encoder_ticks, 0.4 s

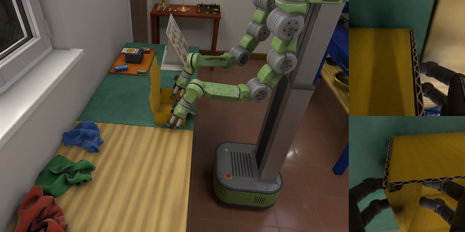R joints -33 5 21 76 20 -96 -28, 537 61 32, 40 9 -91, -3 100 9, 43, tips 18 -29 131, 18 30 131, -18 27 131, -18 -28 131. L joints 13 -12 25 87 31 -88 -76, 531 279 9, 46 2 -89, -2 100 1, 5, tips 19 11 128, 18 -10 128, -18 -10 128, -18 11 129. Torso joints 744. Base. Camera 420 1299 877, 7 -78 -62, -99 -11 2
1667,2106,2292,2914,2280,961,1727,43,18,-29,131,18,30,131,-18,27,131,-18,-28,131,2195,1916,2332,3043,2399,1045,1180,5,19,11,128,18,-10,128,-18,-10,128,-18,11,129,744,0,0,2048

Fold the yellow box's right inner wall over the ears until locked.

1667,2106,2292,2915,2279,961,1727,21,18,-25,130,18,23,129,-18,23,129,-18,-23,129,2196,1913,2331,3045,2398,1052,1174,0,19,7,126,18,-1,123,-18,0,123,-18,-1,122,744,0,0,2048
